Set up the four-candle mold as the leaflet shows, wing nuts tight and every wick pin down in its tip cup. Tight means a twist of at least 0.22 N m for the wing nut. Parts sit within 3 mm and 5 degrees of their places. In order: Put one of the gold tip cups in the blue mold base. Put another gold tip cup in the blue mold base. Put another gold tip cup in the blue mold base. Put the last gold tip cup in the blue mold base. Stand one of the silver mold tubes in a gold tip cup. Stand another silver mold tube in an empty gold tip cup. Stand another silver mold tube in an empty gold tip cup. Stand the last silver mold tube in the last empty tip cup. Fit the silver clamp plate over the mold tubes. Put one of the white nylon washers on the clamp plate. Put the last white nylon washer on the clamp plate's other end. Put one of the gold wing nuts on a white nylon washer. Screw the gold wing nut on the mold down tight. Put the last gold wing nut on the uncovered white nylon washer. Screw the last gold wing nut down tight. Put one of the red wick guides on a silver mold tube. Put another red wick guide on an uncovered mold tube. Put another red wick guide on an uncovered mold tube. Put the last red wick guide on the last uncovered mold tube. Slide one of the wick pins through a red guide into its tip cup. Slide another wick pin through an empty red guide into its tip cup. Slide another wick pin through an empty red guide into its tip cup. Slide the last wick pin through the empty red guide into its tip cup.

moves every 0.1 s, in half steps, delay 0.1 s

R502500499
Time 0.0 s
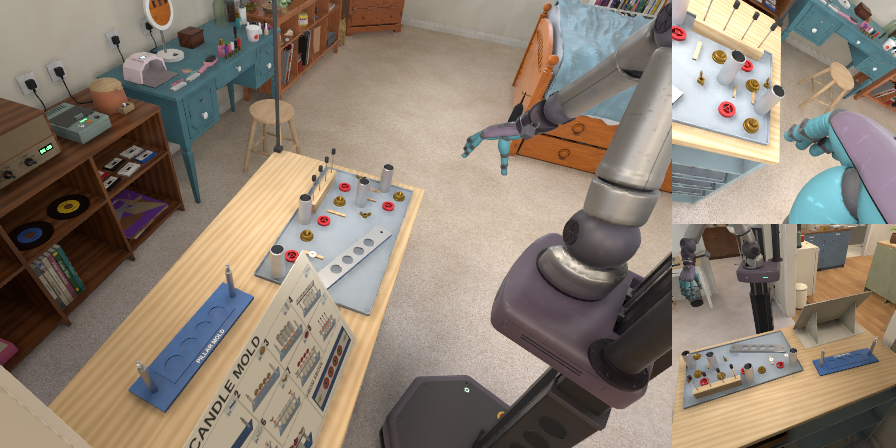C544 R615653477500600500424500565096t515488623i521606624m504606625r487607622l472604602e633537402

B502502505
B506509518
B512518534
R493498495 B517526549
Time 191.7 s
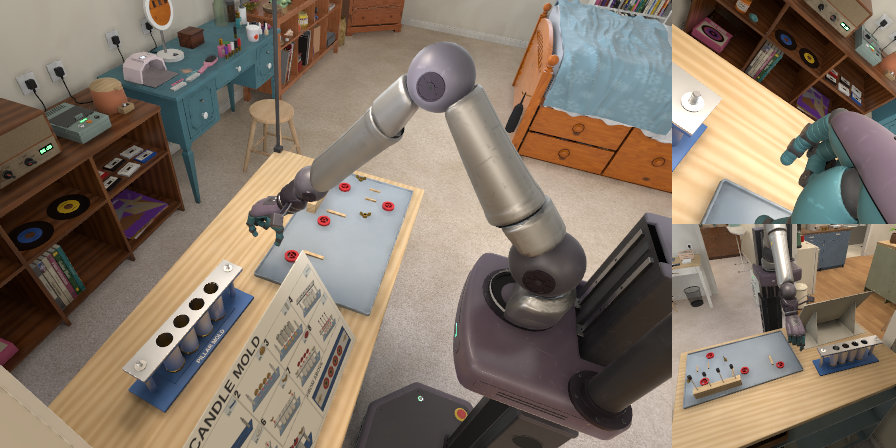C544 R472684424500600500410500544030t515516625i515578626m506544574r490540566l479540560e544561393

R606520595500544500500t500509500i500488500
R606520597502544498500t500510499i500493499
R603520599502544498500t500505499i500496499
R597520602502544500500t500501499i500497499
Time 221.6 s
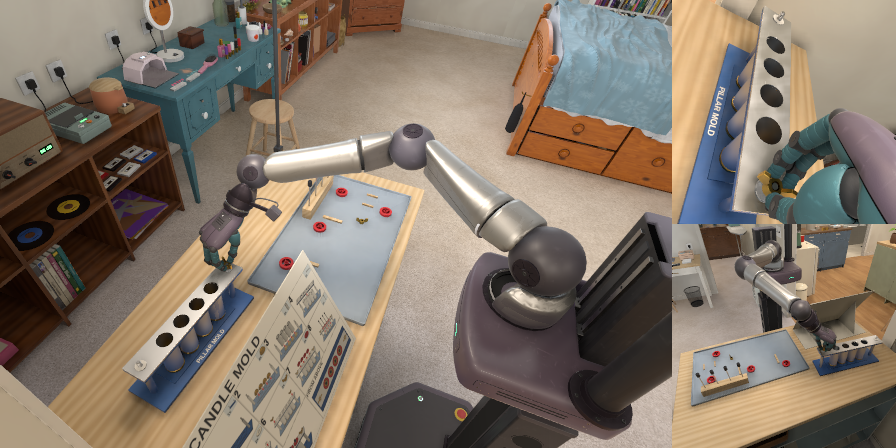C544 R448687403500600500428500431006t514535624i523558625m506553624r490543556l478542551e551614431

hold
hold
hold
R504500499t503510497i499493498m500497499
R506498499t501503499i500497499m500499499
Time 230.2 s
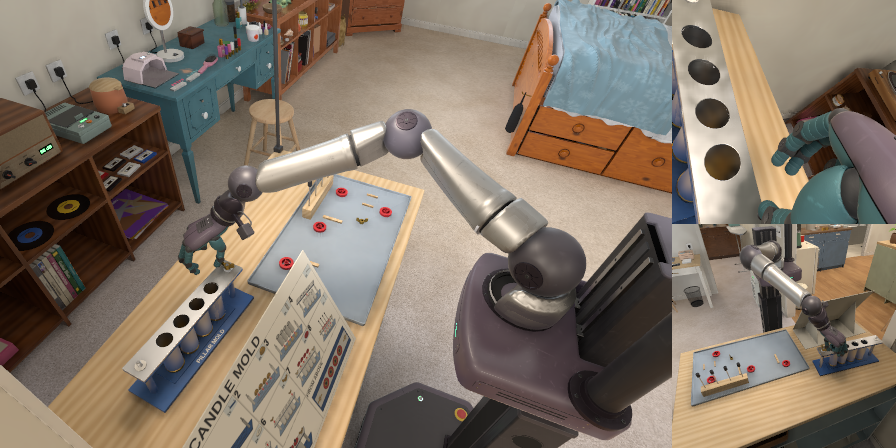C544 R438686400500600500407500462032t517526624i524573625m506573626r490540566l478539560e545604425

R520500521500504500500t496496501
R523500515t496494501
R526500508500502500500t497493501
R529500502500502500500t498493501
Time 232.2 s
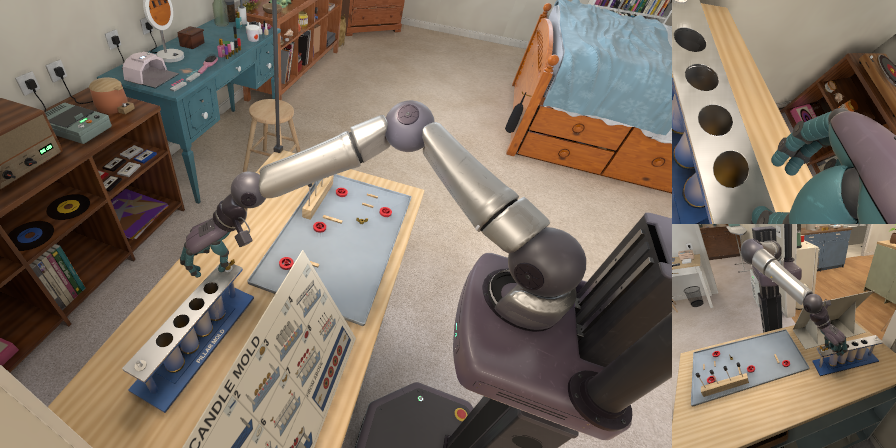C544 R438686398500600500404500471037t521521624i524573625m506573626r490540566l478539560e544599423

R498498527500504500500t495504499
R504498526500504500500t494502500
R510498525t494500500
R516500522500502500500t494498500
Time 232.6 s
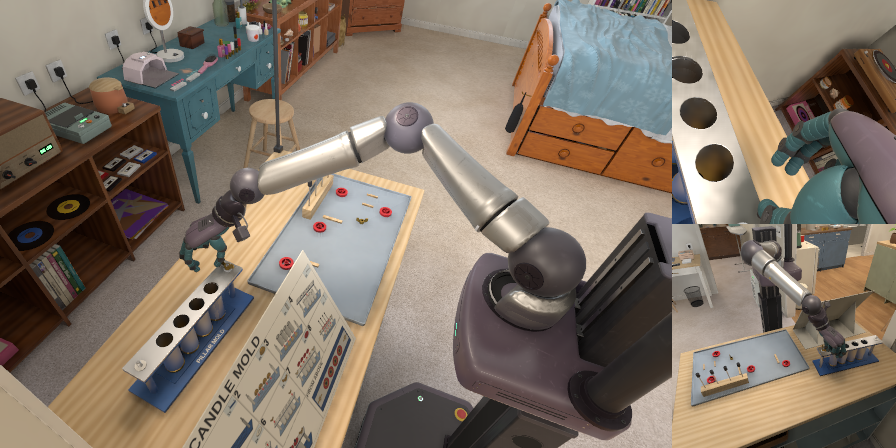C544 R438686402500600500403500474031t517527624i524573625m506573626r490540566l478539560e545600423

R521500517500502500500t495496500
R526500512500504500500t495494501
R529500506t496493501
R528500498500504500500t497492501
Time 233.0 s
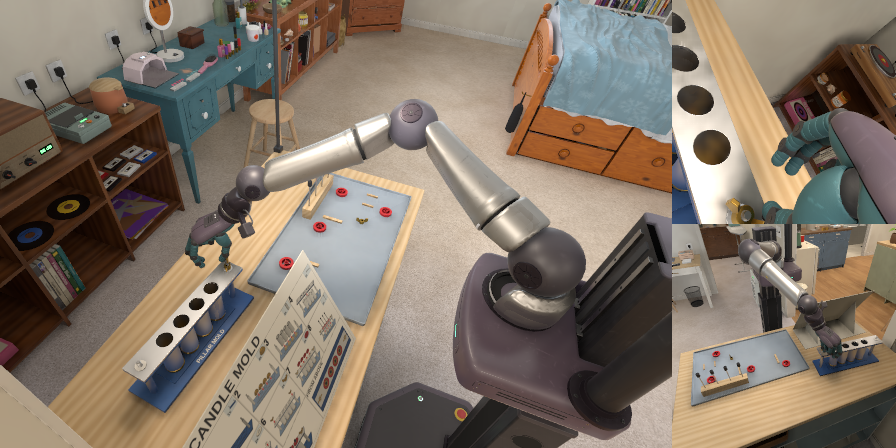C544 R440686404500600500403500476032t513526624i524573625m506573626r490540566l478539560e546599425

R527500490t499492501
R524500484500504500500t501492501
R519500481t502492501
R512500476500504500500t503494501e497486492
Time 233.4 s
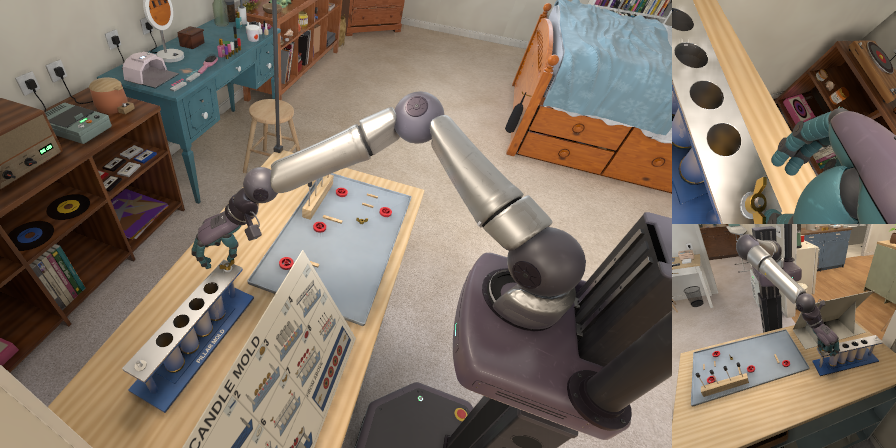C544 R444686403500600500403500478038t511520624i524573625m506573626r490540566l478539560e548594424

R504500473t504495500e490490489
R500500476t505497500
R499498482500502500500t506499500
Rt507501500
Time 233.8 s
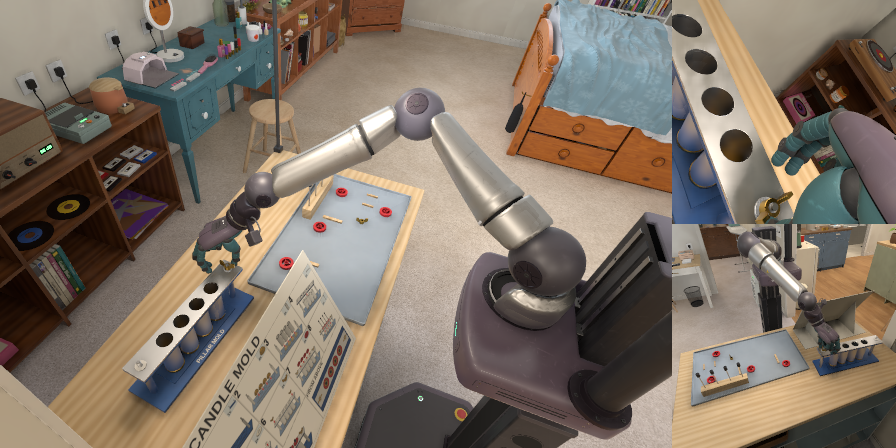C544 R445687400500600500402500479043t511515624i524573625m506573626r490540566l478539560e547592423

Rt507503500
Rt507505500
Rt507506500
Rt507506500
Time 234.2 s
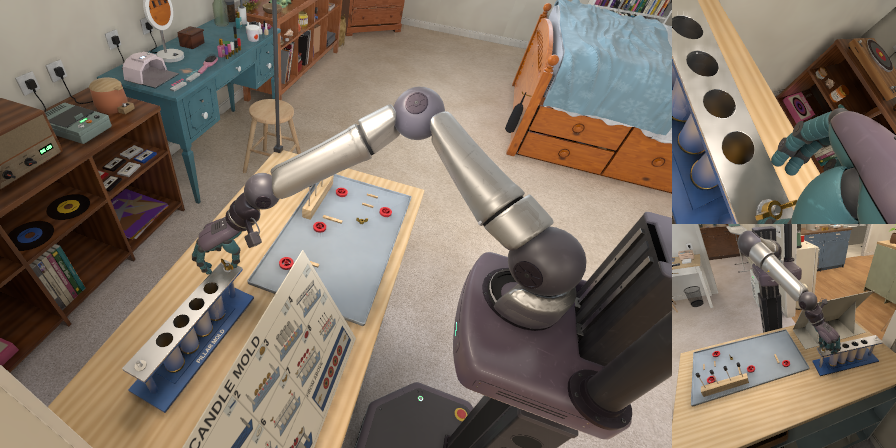C544 R445686400500600500402500479043t514515624i524573625m506573626r490540566l478539560e547592423

Rt506507500
Rt504503500i500496500m500496500
R506498497498498500500t501501500i500495500m500494500
R514498502500494500500i500495500m500494500
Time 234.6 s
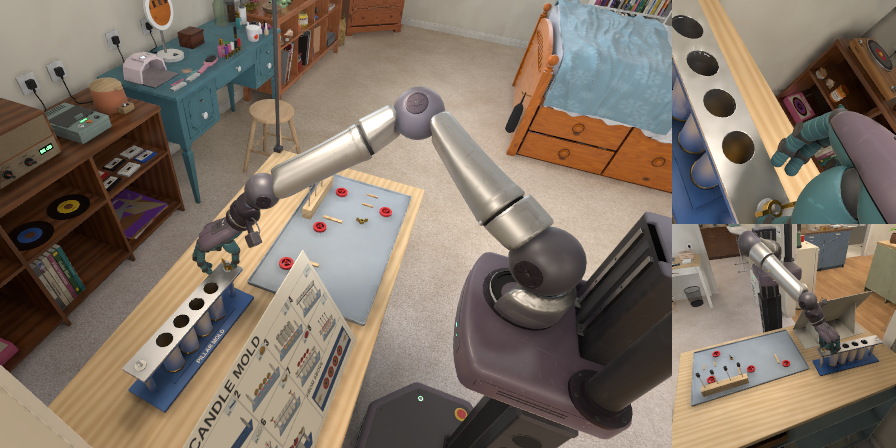C544 R445686400500600501402500479040t515516625i524571626m506571626r490540566l478539560e547592423

R519498505500490500500t501501500i500494500m500494500
R522498509500490502500t500504499i500499499m500498499
R518498509500490502500t501517497i499493498m500493497r500500498l501500499
R515498506500490500500t500503500i500498500m500498500r501500500l501500500
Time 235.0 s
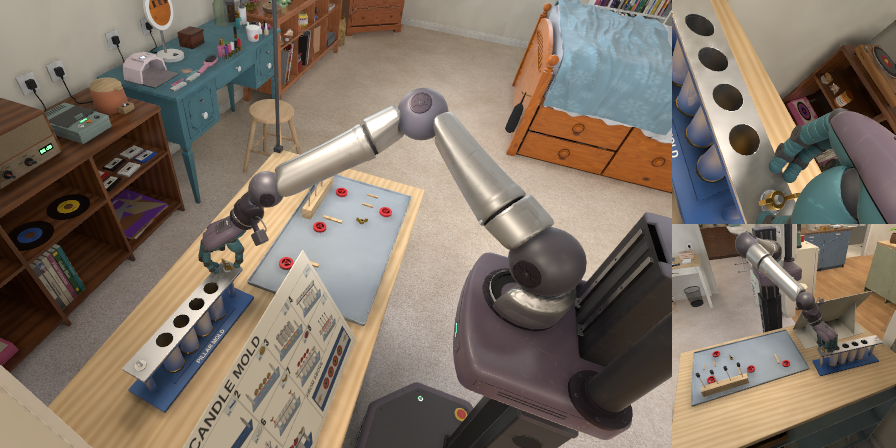C544 R447686400500600500403500474031t515519624i524566625m506565625r490540566l478539560e550593425

R511498504500490500500t500507501i500500501m500501501r500500501
Rt500512498i499495499m499494499r500500499l500500499
R502500500500508500500t500501500i500500501m500501500r499500500l500500501
R500500500500524500500t500505499i500497500m500498499l500501500
